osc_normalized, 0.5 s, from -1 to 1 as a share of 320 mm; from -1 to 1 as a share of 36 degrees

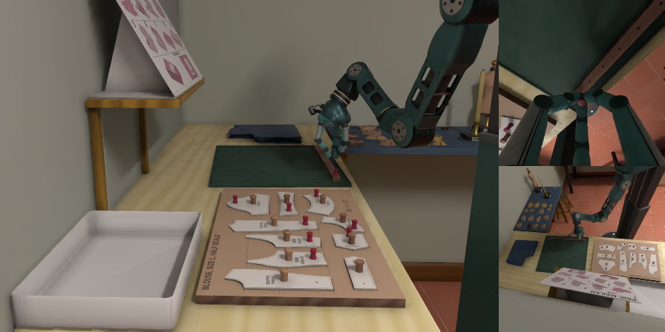R 485 42 82, 0 0 -100, -32 -95 0, 6, tips 0 -11 151, 10 6 151, -9 5 151. Base. Camera -716 971 455, 85 -46 -27, -47 -88 0

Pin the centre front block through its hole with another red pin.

[-0.305, 0.334, 0.023, -0.025, 0.012, 0.356, 1.00, 0.000, 0.000, 0.000, 0.000, 0.000, 0.000, 0.000, 0.000, 0.000, 0.000, 0.000, 0.000]
